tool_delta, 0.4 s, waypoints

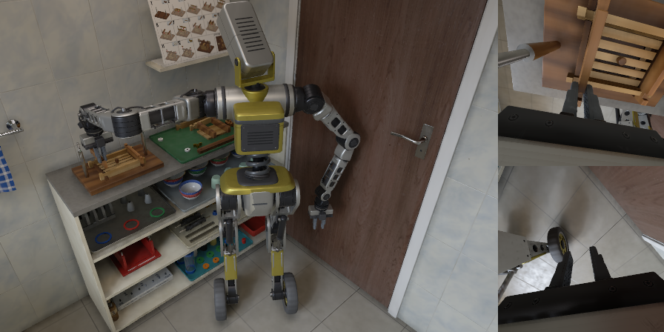R 346 1277 1398, 0 100 0, 99 0 11, 30. L -599 809 1287, 0 100 0, 77 -1 64, 11. Base. Camera 1743, 0 55 84, 100 0 0

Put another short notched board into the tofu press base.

R500499500500500500500 L500492513501500500489 B500500500
